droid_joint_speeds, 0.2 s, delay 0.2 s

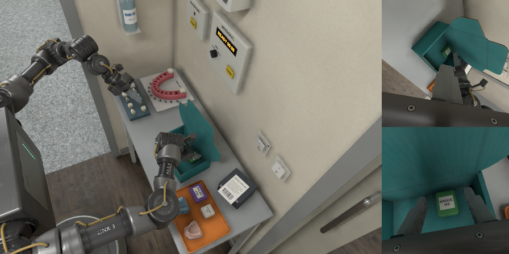R joints 78 5 -82 73 -65 -48 -44, 701 -8 95, 66 7 -74, 10 -100 0, 60. L joints 74 55 -49 124 -76 -11 21, 552 239 250, 54 -48 -69, 52 -45 72, 0. Torso joints 740. Base. Camera 354 -543 1122, 31 51 -80, 89 -45 5

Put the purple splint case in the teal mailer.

[0.11, 0.49, -0.20, 0.61, -0.20, 0.09, 0.47, 0.25, -0.01, 0.02, 0.01, 0.00, 0.01, 0.02, -0.02, 1.00, -0.004, 0.000, 0.000, 0.00]
